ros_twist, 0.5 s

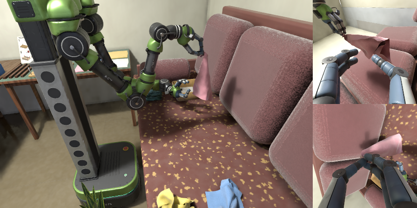R 647 -165 1158, 71 1 -71, -68 -27 -68, 0, tips 0 -5 145, 12 7 147, -12 2 147. L 611 -85 923, 42 -68 60, 19 -58 -79, 32, tips 0 25 145, 12 -24 146, -12 -24 146. Base. Camera 322 -1043 1454, 9 83 -55, 99 -14 -5

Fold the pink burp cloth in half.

right_twist: {linear: {x: 0.009, y: -0.019, z: -0.016}, angular: {x: -0.28, y: -0.09, z: 0.25}}
right_gripper: {position: 0.000}
right_thumb: {thumb_x: 0.000, thumb_y: 0.000, thumb_z: 0.000}
right_index: {index_x: 0.000, index_y: 0.000, index_z: 0.000}
right_middle: {middle_x: 0.000, middle_y: 0.000, middle_z: 0.000}
left_twist: {linear: {x: 0.010, y: 0.013, z: 0.001}, angular: {x: -0.03, y: 0.49, z: -0.19}}
left_gripper: {position: 0.034}
left_thumb: {thumb_x: 0.000, thumb_y: 0.003, thumb_z: 0.003}
left_index: {index_x: 0.000, index_y: -0.004, index_z: 0.000}
left_middle: {middle_x: 0.000, middle_y: -0.005, middle_z: 0.001}
cmd_vel: {linear: {x: 0.000, y: 0.000}, angular: {z: 0.000}}
